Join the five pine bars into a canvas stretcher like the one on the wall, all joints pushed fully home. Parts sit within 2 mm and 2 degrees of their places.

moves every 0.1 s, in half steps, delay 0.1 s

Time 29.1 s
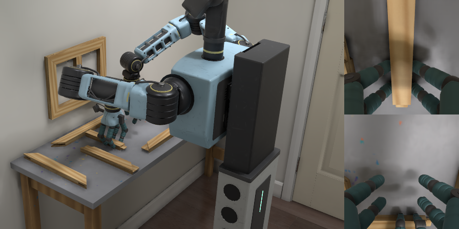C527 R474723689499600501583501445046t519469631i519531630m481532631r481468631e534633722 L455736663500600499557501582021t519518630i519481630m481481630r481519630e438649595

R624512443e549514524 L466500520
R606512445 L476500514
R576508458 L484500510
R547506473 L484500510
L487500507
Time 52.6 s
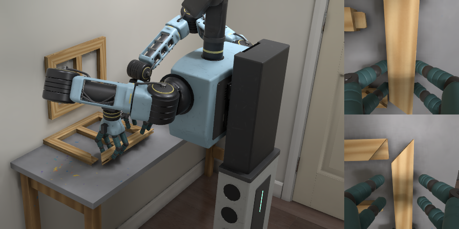C527 R479723669500600499582500443046t519469631i519531631m481531631r481468631e527631717 L459732637500600499583499444029t519522630i519477631m481477631r481523630e432642574

R502512500 L494518501
R502506500 L495504503
hold
hold
hold
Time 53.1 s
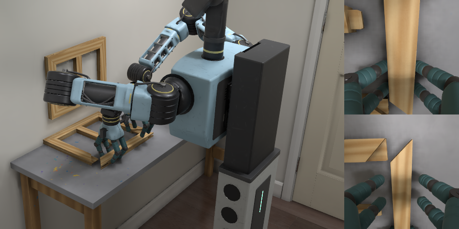C527 R479726669500600499582500443046t519469631i519531631m481531631r481468631e526633717 L458736638500600500582500443029t519522630i519477631m481477631r481523630e432645575

Li500536481r500466484
R502500500
R502510500
R502522500 L502500498500498500500
R500534500
R500540500
R500538500
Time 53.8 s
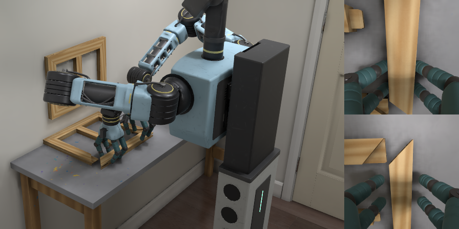C527 R479730670500600499582500443046t519469631i519531631m481531631r481468631e525635717 L458736638500600500583500444029t519523630i519477630m481477631r481523630e432645575

R502532500
R502520500
hold
hold
hold
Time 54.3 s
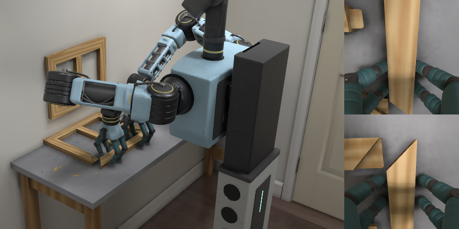C527 R479736670500600499582500443046t519469631i519531631m481531631r481468631e523638716 L458736638500600500583500444029t519522630i519477630m481477631r481523630e432645575

Rt500505500i500495500m500495500r500506500
R502500498r500510500
Rt500505500i500495500m500495500r500505500
Rt500505500i500494500m500494500r500505500
R500500500t500505500m500494500r500500501 L498500500
R497502503t500505499i500492498m500492498r500508498 L497500503
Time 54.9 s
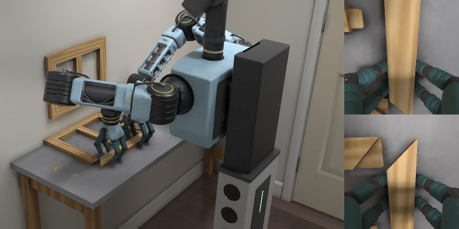C527 R479736669500600499582500443034t519475631i519525631m481525631r481475631e523638716 L458736637500600500583500444029t519523630i519477630m481477631r481523630e432645575

R495502505t500515494i500477491m500477491r500524491 L493500504
R493502506t500523490i500465483m500465482r500536482 L491500506
R491500506t500521491i500468485m500467484r500533484 L491500506
R491500506 L491500506m500536481
R493500506i500468485m500467484r500533484
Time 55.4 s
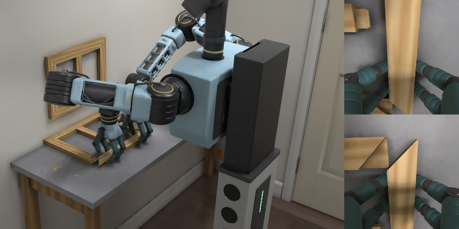C527 R477736671500600499583499444029t519477630i519523631m481523631r481477630e523639716 L456736639500600500583500444029t519523630i519477630m481477631r481523630e432645575

Rt500521492i500467484
Rm500466483r500534483 L498500500t500478492r500465483
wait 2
R494500501 L494500501
R491500504 L491500504
R487500507 L487500505
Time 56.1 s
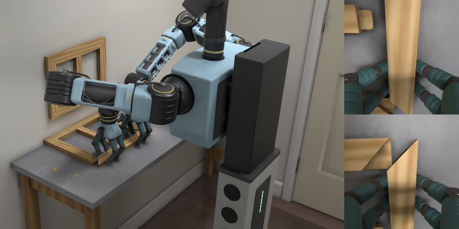C527 R477736671500600499582499443029t519478630i519523631m481523631r481478630e523639716 L455736639500600500583500444029t519523630i519477630m481477630r481523630e432645576

R487500507 L487500505
R487500507 L487500505
R487500507 L487500507
R487500507 L487500507
R488500509 L487500507
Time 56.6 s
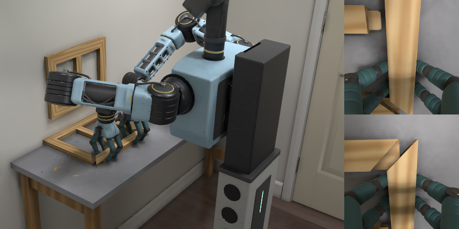C527 R475736673500600499583499444029t519478630i519523631m481523631r481478630e523640716 L453736641500600500583500444029t519523630i519478630m481478630r481523630e432645576

R488500509 L487500507
R490500509t500520492r500533484 L487500507
R491500506502500502500
hold
hold
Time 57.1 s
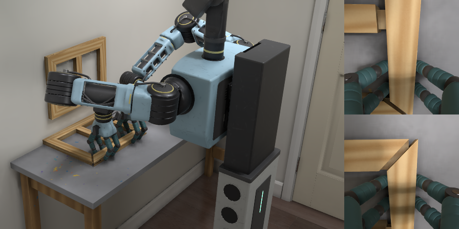C527 R472736674500600499583499444029t519478630i519523631m481523631r481478630e522640716 L451736642500600500583500444029t519523630i519478630m481478630r481523630e432646577

hold
hold
R495500505 L495500503
R493500506 L491500506
R492500508 L490500509
R490500509 L490500509
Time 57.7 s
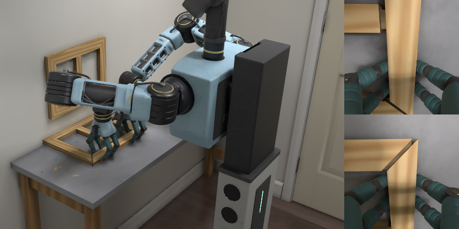C527 R472736674500600499583500444029t519478630i519523631m481523631r481478630e522640715 L450736642500600500583500444029t519523630i519478630m481478630r481523630e432646577

R490500509 L489500507
R489500507 L489500507
hold
Li500534482m500534482
R498500502 L496502501
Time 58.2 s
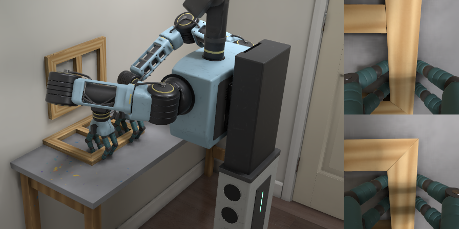C527 R470736675500600499583500444029t519478630i519524631m481524631r481478630e522641715 L449736643501600500583499444029t519524631i519478630m481478630r481524631e432646578

R500500500 L500500498
R502500500
hold
Ri500466483r500534483
Rm500465482
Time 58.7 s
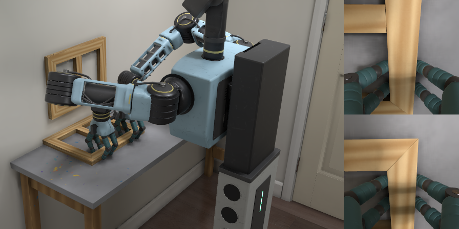C527 R471736675500600499583500444029t519478630i519524631m481524631r481478630e522641715 L449736643500600500583499444029t519524630i519478630m481478630r481524631e432646577

hold
Rt500516495i500473489m500472488r500526489 Lt500483494i500527488m500526488r500472488
R500498500t500505498i500490497m500490497r500509497 Lt500494498i500510497m500509497r500490497
R500496500t500499500i500501500m500501500r500499500 L500498500t500501500i500499500m500499500r500501500
R500494500t500497500i500503500m500503500r500497500 L500496500t500503500i500497500m500497500r500503500
R500490500t500495500i500505500m500505500r500495500 L500490500t500504500i500495500m500495500r500504500
R502474500t500493501i500506500m500506500r500492500 L502474498t500506500i500492500m500492500r500506500
R504452499 L503454497t500506500r500505500
R514426497i500503500m500503500 L508426488t500503501i500496501m500496501
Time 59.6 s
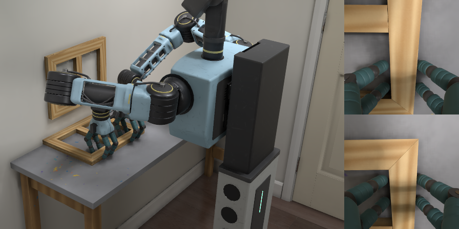C527 R470734675500600500583500444041t519472630i519529631m481529631r481473631e523639716 L449734643500600500583500444040t519529631i519473630m481473630r481529631e432645577

R528408498i500501500m500501500e536446514 L513408476r500501501e502450465
R561412496 L527410449t500499500
R585424495 L540424425r500499500
R587446494 L540446423
R567464495 L531464439
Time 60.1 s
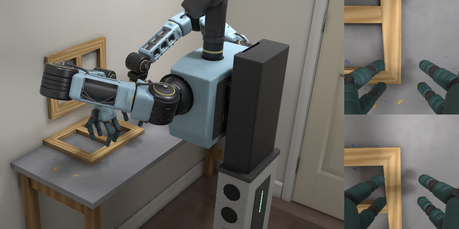C527 R479716675499600500583501443046t519469631i519532631m481532631r481468630e533628720 L452716636500600501583501444047t519532631i519469631m481469631r481532631e432635566

R538482497 L517482465
L507492484
hold
hold
R504500499
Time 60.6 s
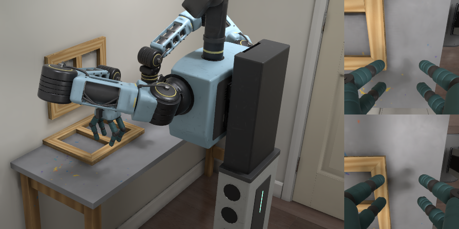C527 R488712674499600500583500444046t519469631i519532631m481532631r481468630e539626722 L456712628500600500583500444047t519532631i519469631m481469631r481531631e433634558

hold
hold
L502500500
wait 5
R502498502
hold
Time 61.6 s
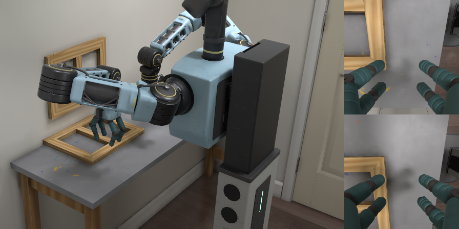C527 R488712674500600500583500444046t519469631i519532631m481532631r481468630e539626722 L456712627500600500583500444047t519532631i519469631m481469631r481531631e433634558

hold
hold
R502500498
hold
hold
hold
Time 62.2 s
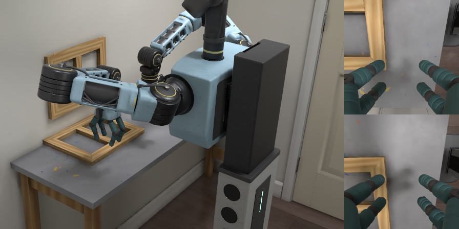C527 R488712674500600500583500444046t519469631i519532631m481532631r481468630e539626722 L456712627500600500583500444047t519532631i519469631m481469631r481531631e433634558

hold
hold
hold
hold
hold
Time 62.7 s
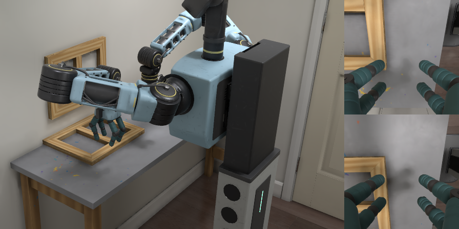C527 R488712674500600500583500444046t519469631i519532631m481532631r481468630e539626722 L456712627500600500583500444047t519532631i519469631m481469631r481531631e433634558

done
